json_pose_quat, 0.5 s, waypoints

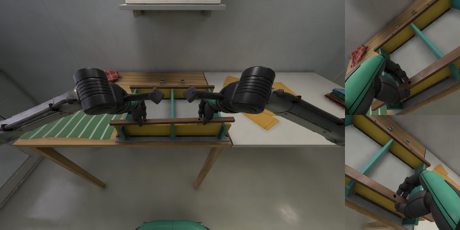R 476 -112 896, 4 5 -100, 100 1 4, 12, tips 15 32 124, 23 60 125, 6 60 125, -10 43 56, -22 42 51. L 473 112 893, 3 -4 -100, -100 0 -3, 12, tips 13 -29 125, 22 -56 126, 5 -56 125, -10 -43 56, -22 -42 51. Base. Head 0 31. Camera 193 1 1199, 70 0 -71, 0 -100 0
{"right": {"position": [0.476, -0.112, 0.896], "rotation": [0.003, -0.704, -0.709, -0.032], "gripper": 0.012, "thumb": [0.015, 0.032, 0.124], "index": [0.023, 0.060, 0.125], "middle": [0.006, 0.060, 0.125], "ring": [-0.010, 0.043, 0.056], "little": [-0.022, 0.042, 0.051]}, "left": {"position": [0.473, 0.112, 0.893], "rotation": [0.001, 0.708, -0.706, 0.025], "gripper": 0.012, "thumb": [0.013, -0.029, 0.125], "index": [0.022, -0.056, 0.126], "middle": [0.005, -0.056, 0.125], "ring": [-0.010, -0.043, 0.056], "little": [-0.022, -0.042, 0.051]}, "base": [0.000, 0.000, 0.000], "head": [0.001, 0.549]}

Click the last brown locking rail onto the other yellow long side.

{"right": {"position": [0.478, -0.113, 0.893], "rotation": [0.005, -0.706, -0.707, -0.033], "gripper": 0.000, "thumb": [0.017, 0.056, 0.115], "index": [0.022, 0.049, 0.121], "middle": [0.005, 0.046, 0.118], "ring": [-0.010, 0.044, 0.055]}, "left": {"position": [0.476, 0.112, 0.891], "rotation": [-0.001, 0.704, -0.709, 0.021], "gripper": 0.000, "thumb": [0.014, -0.057, 0.115], "index": [0.021, -0.042, 0.120], "middle": [0.005, -0.043, 0.119]}, "head": [0.000, 0.547]}
